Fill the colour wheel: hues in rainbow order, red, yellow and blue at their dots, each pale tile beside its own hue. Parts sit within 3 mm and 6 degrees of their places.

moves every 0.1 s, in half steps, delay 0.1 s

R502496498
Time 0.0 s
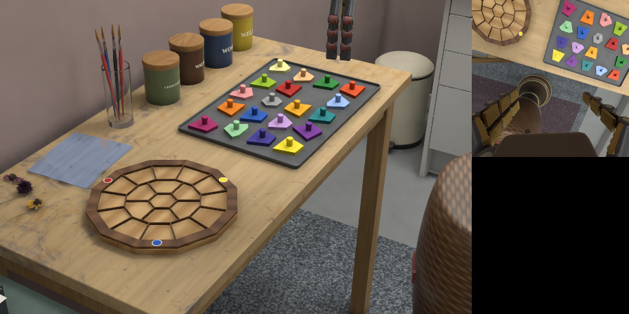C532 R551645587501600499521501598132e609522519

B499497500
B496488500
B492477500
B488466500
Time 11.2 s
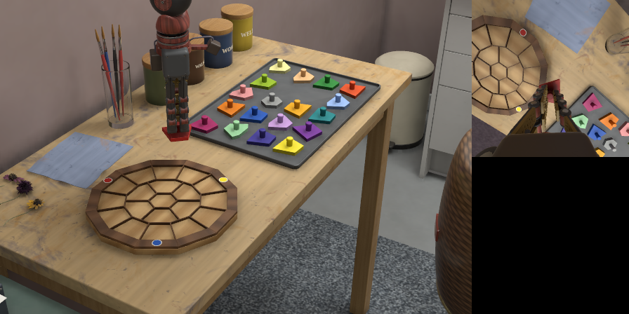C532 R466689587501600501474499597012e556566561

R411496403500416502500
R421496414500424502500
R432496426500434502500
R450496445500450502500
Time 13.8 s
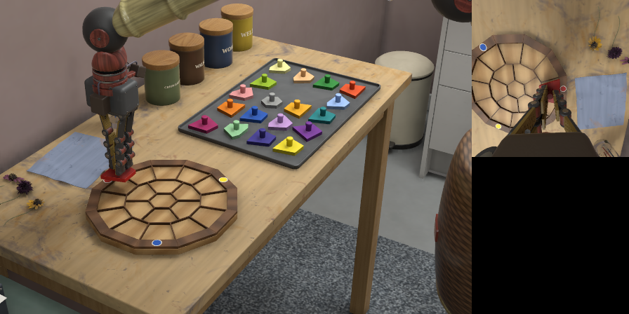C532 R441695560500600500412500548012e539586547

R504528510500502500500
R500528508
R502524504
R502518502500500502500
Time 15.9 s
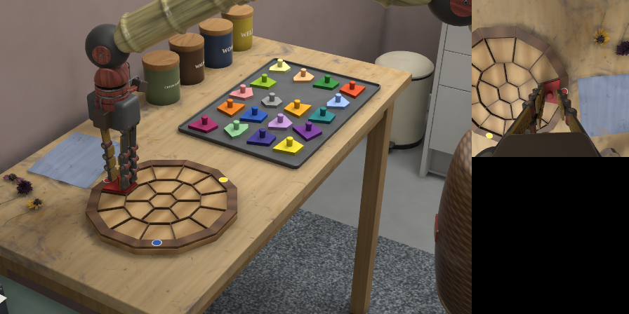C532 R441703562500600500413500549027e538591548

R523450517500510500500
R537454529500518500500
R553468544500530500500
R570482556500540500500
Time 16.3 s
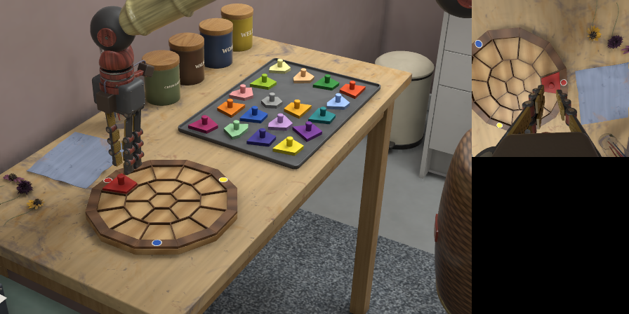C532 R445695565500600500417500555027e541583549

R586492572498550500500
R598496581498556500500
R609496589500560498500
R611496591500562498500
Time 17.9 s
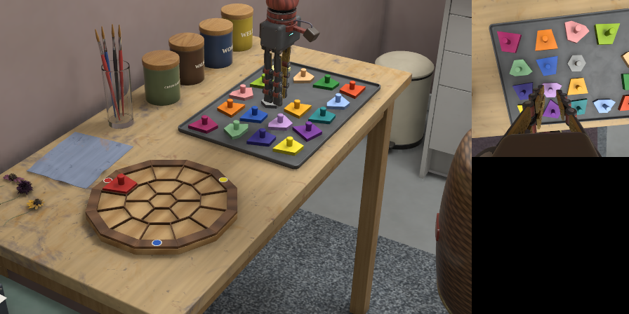C532 R526693633499600500562501578027e585552582

R611496589500562498500
R611496589502564500500
R609494587502562500500
R602494583502560498500
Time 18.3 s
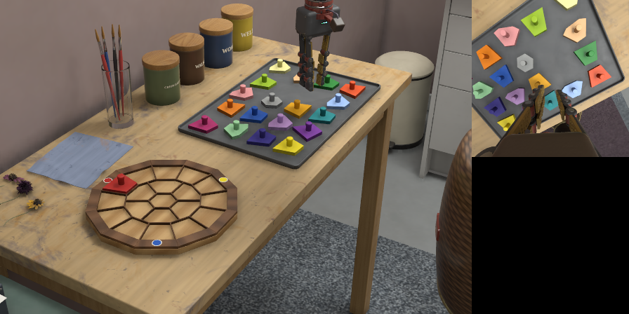C532 R548694651499600499590501544027e596551591

R592496575500554498500
R580498564502546498500
R561496550502534498500
R545496535502526498500
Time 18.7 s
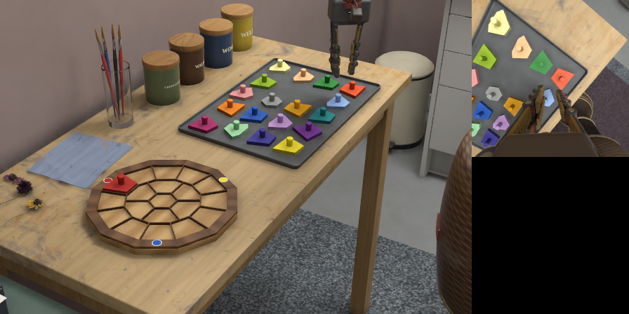C532 R567693666499600499600501507027e605552599

R527500519502516500500
R512508508
R504516502500502500500
R502520500
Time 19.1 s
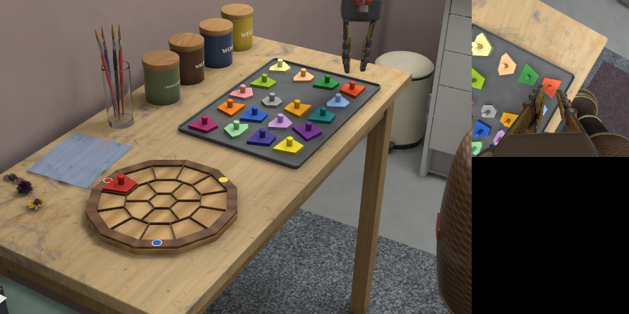C532 R573694672500600500600500494027e608553602

R502520498
R502516498
R500508498
hold
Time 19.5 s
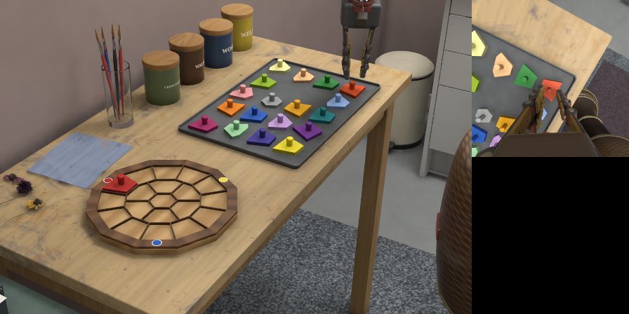C532 R573699672500600500600500494027e607556604

hold
R502496496
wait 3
R500496496
R500496494
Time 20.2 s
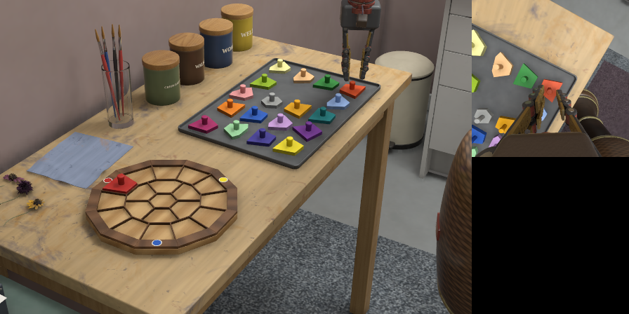C532 R573700672500600500600500494027e606556604

hold
hold
hold
R500506498
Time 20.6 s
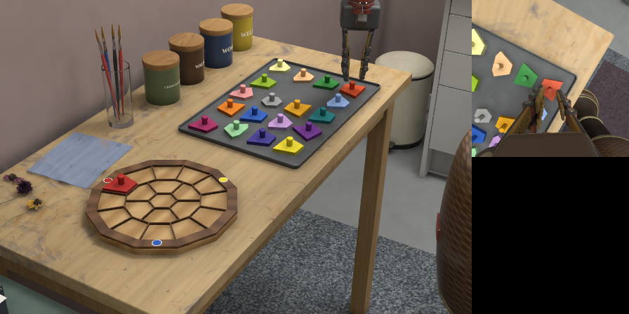C532 R573699671500600500600500494027e606556604

R500518498
R500526496
R500524498
R500518498
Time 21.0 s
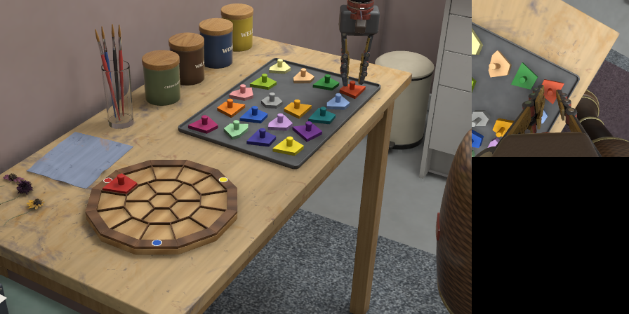C532 R573704671500600500600500494027e606558605

R502510498
R502504496
hold
hold
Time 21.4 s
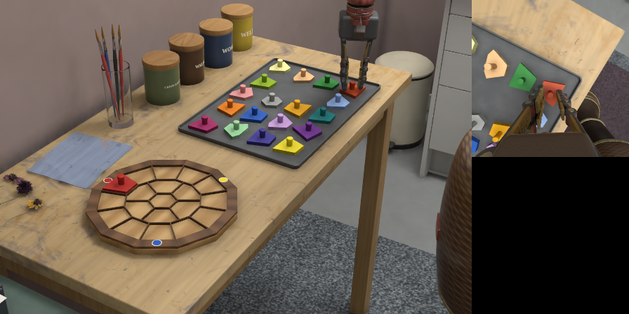C532 R573706671500600500600500494027e605560606

R502496498502500500473
hold
R502496498500500500500
hold
hold
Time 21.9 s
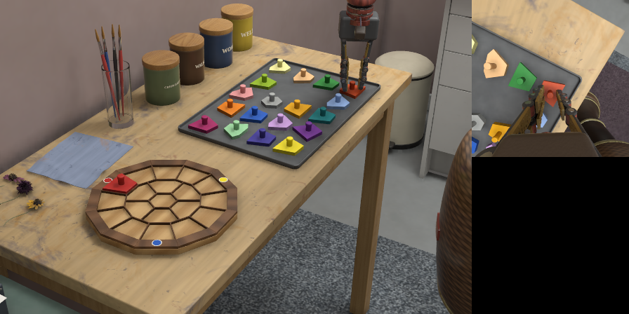C532 R573706671500600500600500494027e605560606

hold
hold
hold
hold
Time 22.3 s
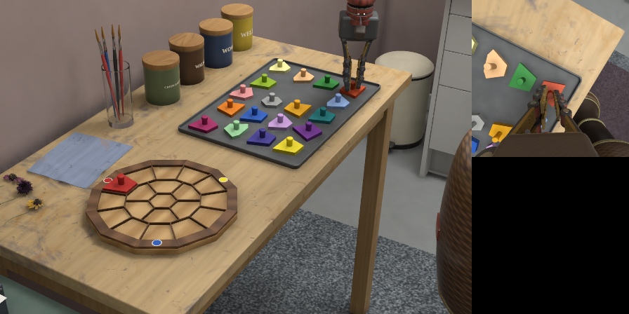C532 R573706671500600500600500494013e605560606

hold
hold
hold
R502488498
R500478498
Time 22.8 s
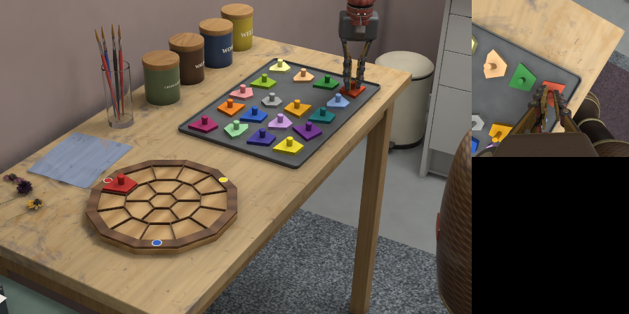C532 R573706671500600500600500494012e605560606

R498458496500498500500
R494442490500496500500
R483430482500488500500
R469432469500480500500
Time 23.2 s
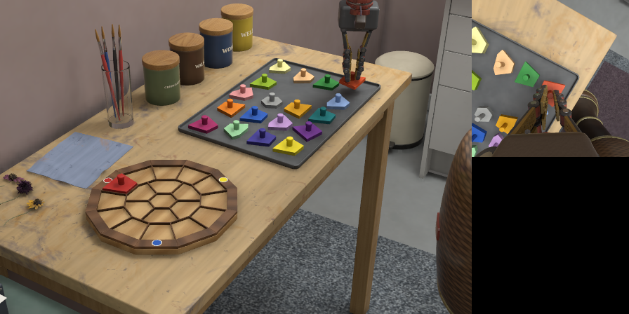C532 R572698670500600500600500496012e606556603

R449446455500468500500
R432464442500458500500
R416482428500446498500
R404492419500438500500
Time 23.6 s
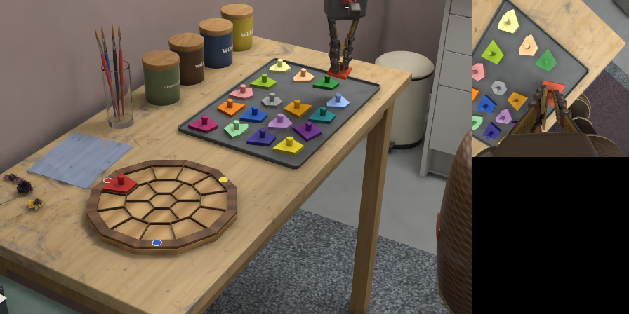C532 R561689661500600501598500520012e603550595

R395498411498432500500
R393498409498432502500
R391496407500432502500
R391496407500430502500
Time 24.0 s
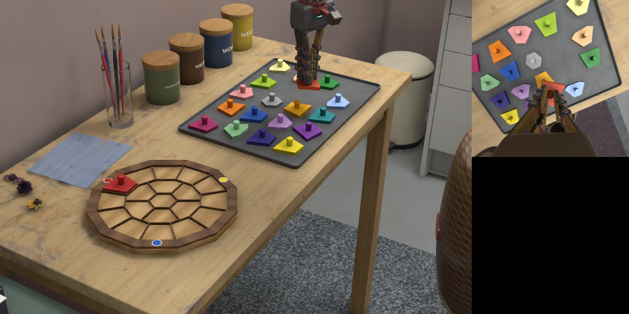C532 R540689644501600500579499562012e594549587

R391496407500430500500
R391496407498430500500
R391498407498430502500
R391496409498432502500
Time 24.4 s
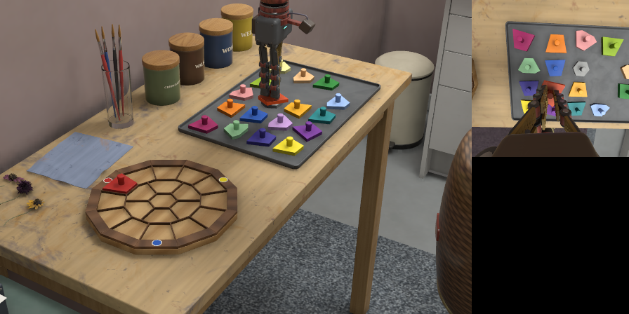C532 R517689626501600500540499591012e583551578

R393498409500432502500
R391496407500430502500
R391496407500430502500
R391496407500432502500
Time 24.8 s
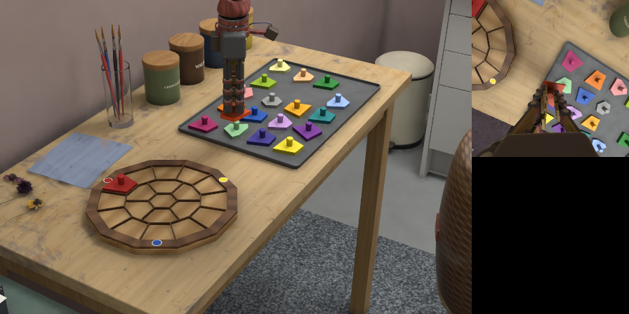C532 R495689608501600501493499600012e572555570

R391496409500432502500
R393496409498430500500
R395496411498432500500
R400498415500434502500
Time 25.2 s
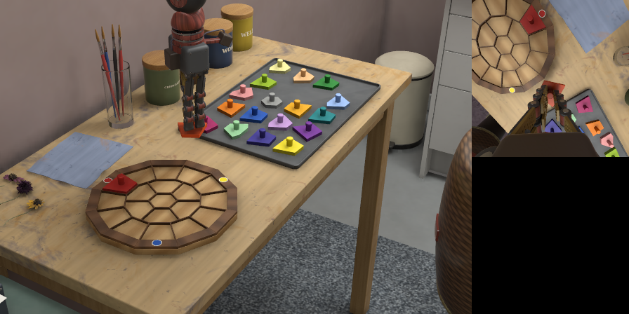C532 R473689590501600500448500585012e560562562

R410498425500442504500
R424496436500450502500
R443494452498462502500
R459496465498472502500
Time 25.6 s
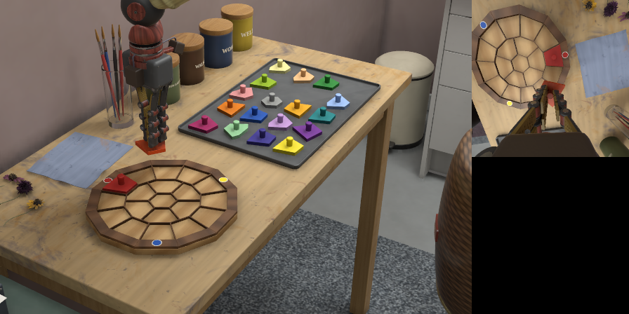C532 R456689575501600501419500559012e549572555

R477502481498484502500
R490508492500492502500
R498516498
R500518500
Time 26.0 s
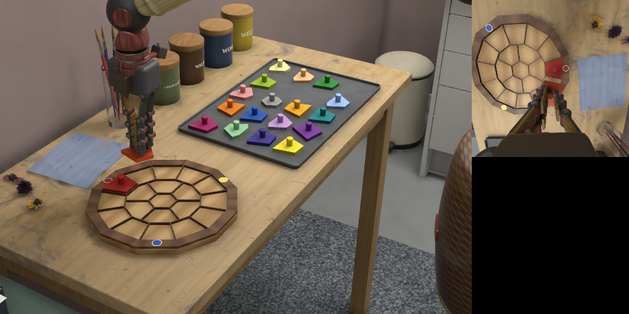C532 R451691571500600500413500550012e546576552

R502520502
R504518502
R504510502
R504502502
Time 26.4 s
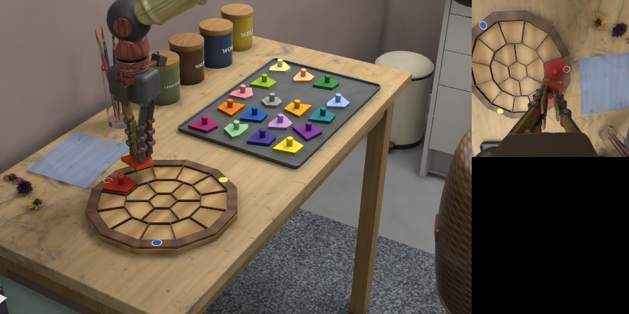C532 R451695571500600500413500550012e545579552

hold
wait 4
R504496504
hold
hold
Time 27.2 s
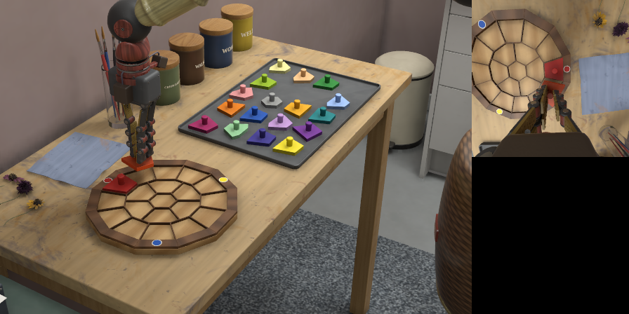C532 R451695571500600500413500550012e545579552

hold
R502508502
R502518502500498500500
R504528502
R504528502
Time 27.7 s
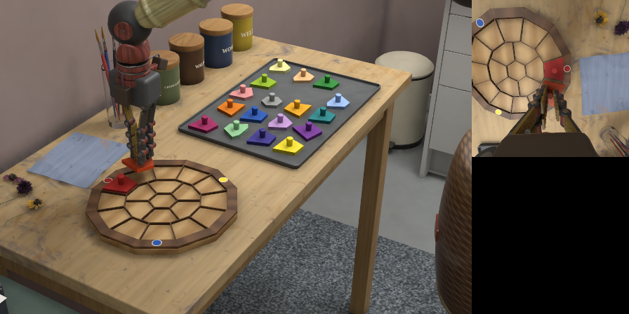C532 R451697571500600500413500550012e544580553

R504524502
R504520502
R502512502
R504508502
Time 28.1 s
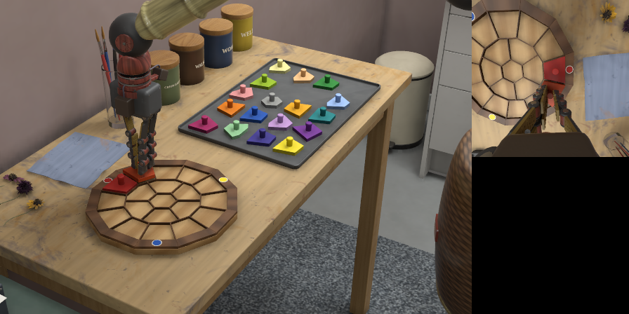C532 R451703571500600500413500549012e543583553

hold
hold
hold
R502498502500500500515
hold
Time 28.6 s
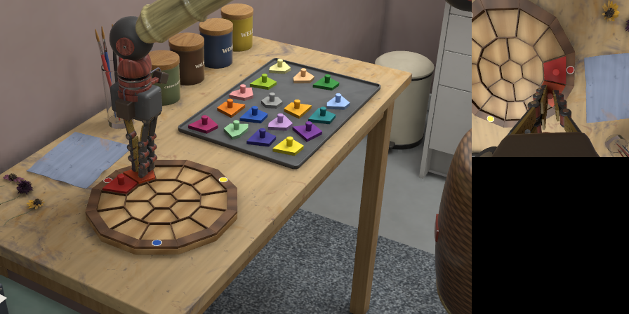C532 R451704571500600500413500549012e542584553

hold
hold
hold
hold
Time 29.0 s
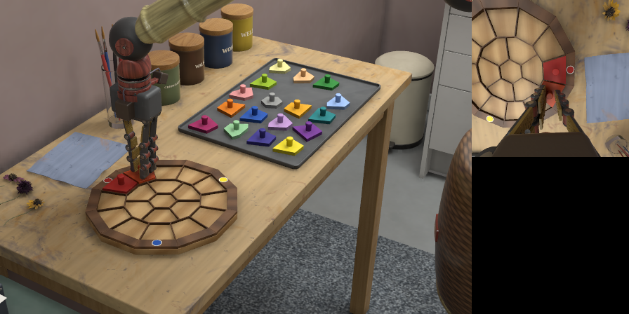C532 R451705572500600500413500549023e542584553

hold
hold
hold
R504492502
R504484502
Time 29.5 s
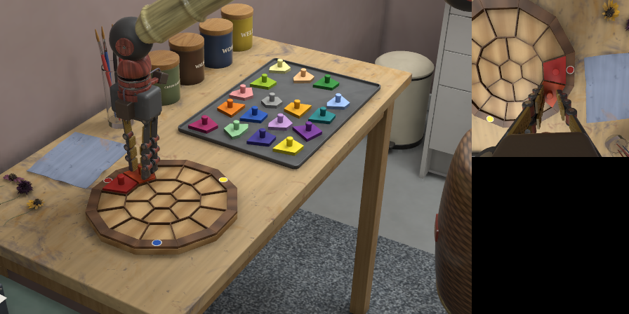C532 R451704571500600500413500549027e542584553

R504468504500502500500
R506456508500506500500
R515452520500516500500
R523456533500526500500
